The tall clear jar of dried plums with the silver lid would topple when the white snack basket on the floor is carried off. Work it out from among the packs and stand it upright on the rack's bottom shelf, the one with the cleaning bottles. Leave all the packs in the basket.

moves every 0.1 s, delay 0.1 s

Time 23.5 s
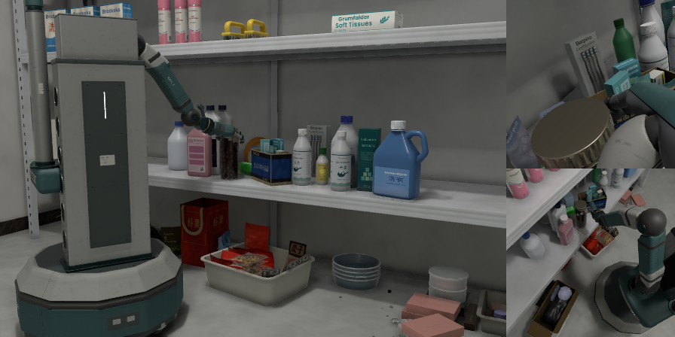C508 R474542781517553583597504477096t514489623i521605624m504604626e390450708

Rt501498500
hold
Rt500503501
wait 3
R499497496
R498494492500501500500
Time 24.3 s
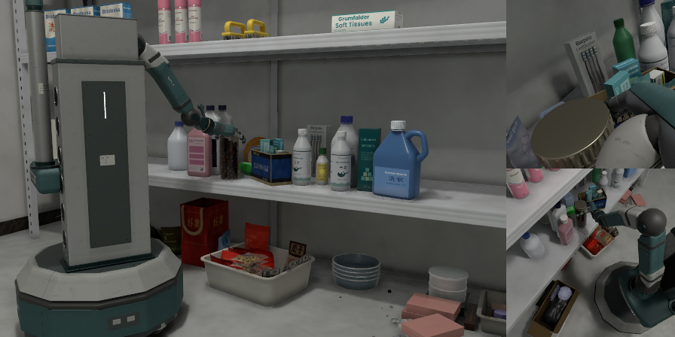C508 R474542780517553583597504477096t515488623i521606624m504606626e389450707

R496490485500502500500
R495488480500503500500
R493485477500503500500
R492484475500503500500
R492484475500503500500
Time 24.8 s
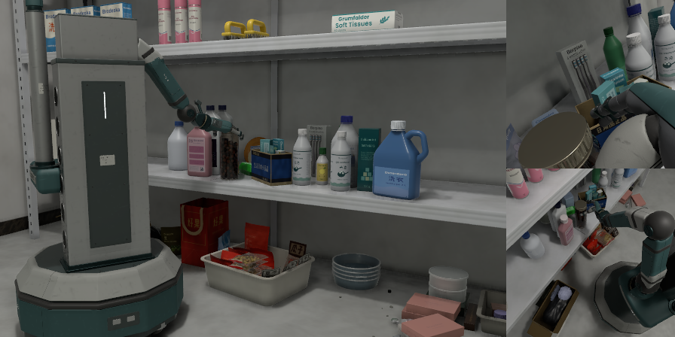C508 R472536771521553582596504473096t515488623i521606624m504606626e382445700

R492485478500503500500
R494489484500502500500
R496493489
R498497495
R499499498500500500500
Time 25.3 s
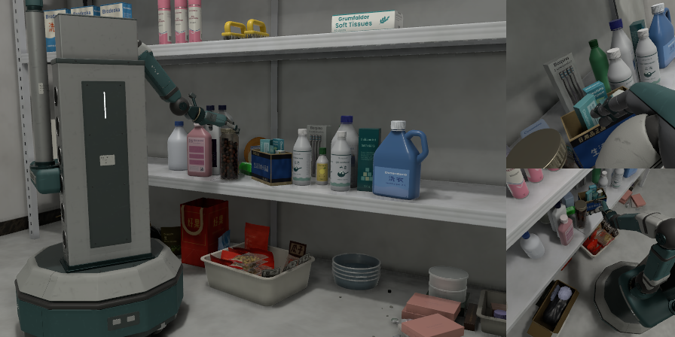C508 R469530762524553582595503469096t515488623i521606624m504606626e375442694

hold
hold
hold
hold
hold
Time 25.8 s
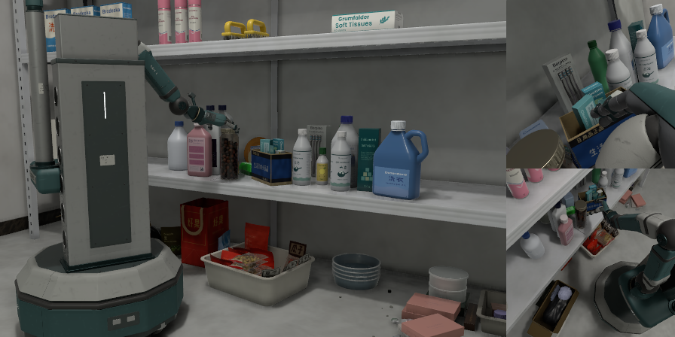C508 R469530762525552582595503469096t515488623i521606624m504606626e374442694

hold
hold
hold
hold
hold
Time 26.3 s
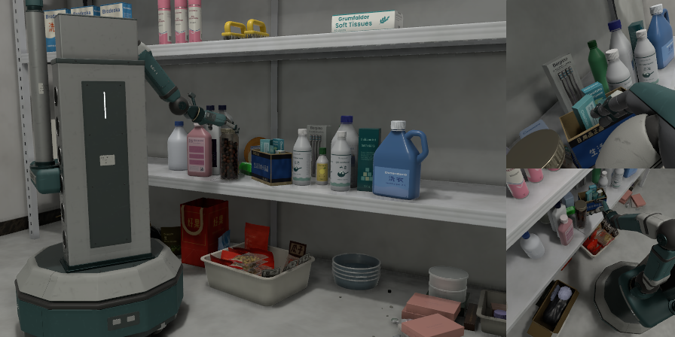C508 R469530762525552582595503469096t515488623i521606624m504606626e374442694

done
